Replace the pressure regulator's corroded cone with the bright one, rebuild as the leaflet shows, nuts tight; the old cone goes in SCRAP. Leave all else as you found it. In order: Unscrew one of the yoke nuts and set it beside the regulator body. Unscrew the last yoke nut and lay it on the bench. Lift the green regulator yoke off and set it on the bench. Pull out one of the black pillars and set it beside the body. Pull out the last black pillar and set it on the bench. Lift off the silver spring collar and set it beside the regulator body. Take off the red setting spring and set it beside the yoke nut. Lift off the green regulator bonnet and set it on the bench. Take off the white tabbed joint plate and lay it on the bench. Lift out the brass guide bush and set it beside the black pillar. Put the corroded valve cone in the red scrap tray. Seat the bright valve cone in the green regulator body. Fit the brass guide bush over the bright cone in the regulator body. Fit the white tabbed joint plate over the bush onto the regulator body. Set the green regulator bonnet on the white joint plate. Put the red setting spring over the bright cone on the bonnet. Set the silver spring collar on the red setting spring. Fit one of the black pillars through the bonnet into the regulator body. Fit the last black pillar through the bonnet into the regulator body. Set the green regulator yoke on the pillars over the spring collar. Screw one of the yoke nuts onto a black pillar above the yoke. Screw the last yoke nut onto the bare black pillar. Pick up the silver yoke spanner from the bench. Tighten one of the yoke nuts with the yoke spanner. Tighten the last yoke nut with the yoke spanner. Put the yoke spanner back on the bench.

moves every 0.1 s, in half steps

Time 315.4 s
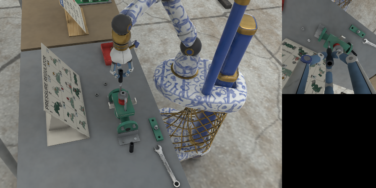C549 R492698452500600500526500404015t500486647i513508647m486508646e539633519

R499508503
R500508500
R502508499
R500508500
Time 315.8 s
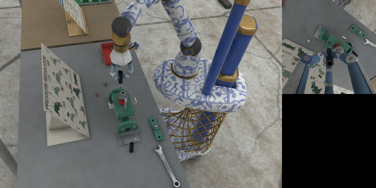C549 R492700452500600500526500404015t500486647i513508647m486508646e538633519

R500508500
R500506500
hold
hold
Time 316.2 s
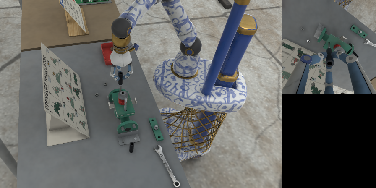C549 R492701452500600500526500404015t500486647i513508647m486508646e538633519

R500510500
R500524500
R500544500
R503562501
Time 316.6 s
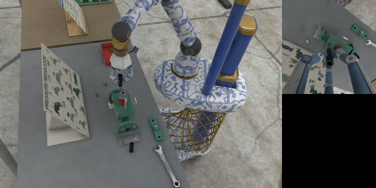C549 R492706452500600500527500404015t500486647i513508647m486508646e537634519

R500568500
R500562500e478516505
R500544500
R500526500
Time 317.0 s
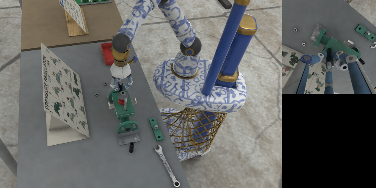C549 R492720452500600500526500404015t500486647i513508647m486508646e533637520

R502512499
hold
hold
hold
R500498500t500503499i496498498m503499499
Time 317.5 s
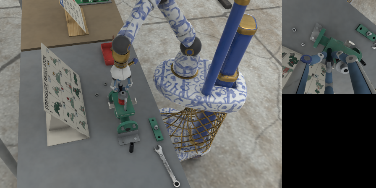C549 R492721452500600500526500404015t500486647i513508647m486508646e532637519

R500494500t500501500i499500500m501500500
R500486500t500499500i501500500m499500500
R500474500t500498500i501501500m499501500
R500450500t500498499i502501499m498501499
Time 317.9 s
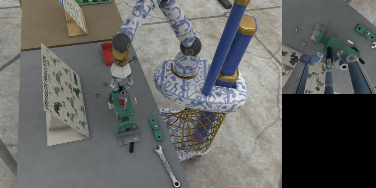C549 R492717452500600500526500404019t500483648i515509647m484509647e533637520

R500430500500502500500t500497499i502501499m498502499
R504424492500508500500t500493500i506503500m494503500
R507432477500514500500t500494500i505503500m496503501
R513448445500524500500
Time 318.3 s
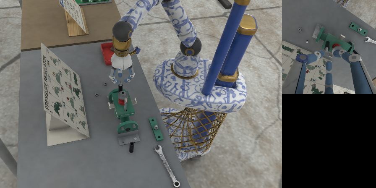C549 R493702448499600500519500402030t500477647i520511646m480511646e538634518

R522466415499532498500i501501500
R527486398499536498500
R529502396500538500500e474526422
R529516396500538500500e476532422
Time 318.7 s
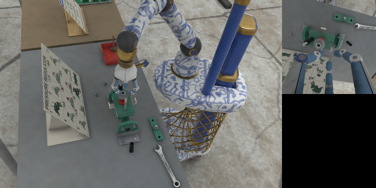C549 R498700427500600501492501400031t500477647i520512646m480512647e534637503

R527528396498538501500e484534419
R526540401498538501500e489536422
R524552408498538501500e492540425
R522568419498538501500
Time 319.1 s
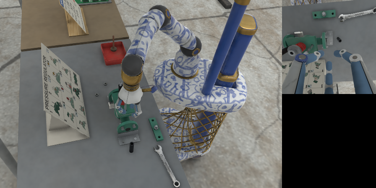C549 R504710406500600501465501407031t500477647i520512646m480512647e531646485

R518580427498538501500
R516590440498538501500
R512596454496536499500
R506594473496534499500
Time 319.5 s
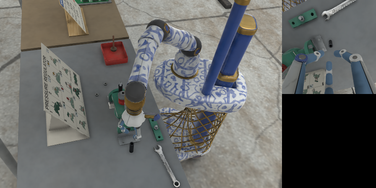C549 R507729394500600500441500420031t500477647i520512647m480512647e530655473

R501584485498530501500
R502562493498522501500
R501538497498512501500
R499518503500506500500
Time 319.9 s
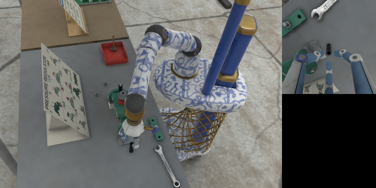C549 R507741393500600500430500429031t500477647i520512647m480512647e529659469

hold
hold
hold
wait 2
R500510500
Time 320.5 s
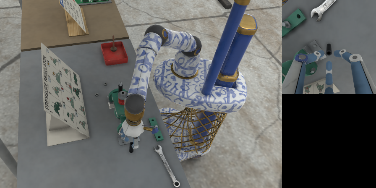C549 R507741393500600500430500429031t500477647i520512647m480512647e529659469

R500524500e490512501
R500540500
R500550500
R500542500
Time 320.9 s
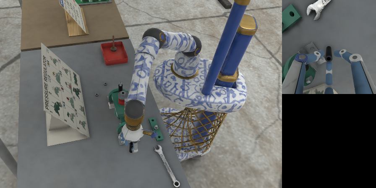C549 R507750393500600501430500429031t500477647i520512647m480512647e527662468

R501526502
R501512502498500501500
hold
hold
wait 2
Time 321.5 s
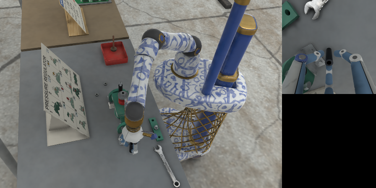C549 R507753393500600500430500429031t500477647i520512647m480512647e526663468

Rt500506500i496497500m505497500
hold
Rt500506500i496497500m505497500
Rt500506500i496498500m505497500
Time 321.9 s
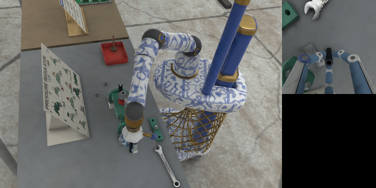C549 R507753393500600500430500429020t500483647i516509647m485509647e526663468

Rt500506500i496498500m505497500
Rt500503500i495498500m503498500
Rt500502499i498499499m503498498
Rt500505497i494497497m507495496
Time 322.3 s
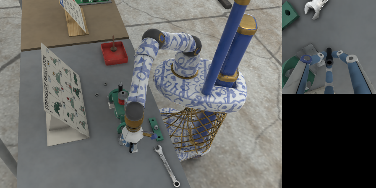C549 R507753393500600500430500429016t500485647i514508647m486509647e526663468

Rt500507496i493496496m509494495
hold
R500494500
R500484500
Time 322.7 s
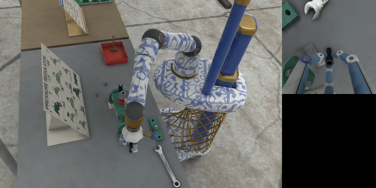C549 R507752393500600500430500429015t500486646i514508647m486508647e526663468

R500464500t500506498
R499442503
R498422507
R497408511
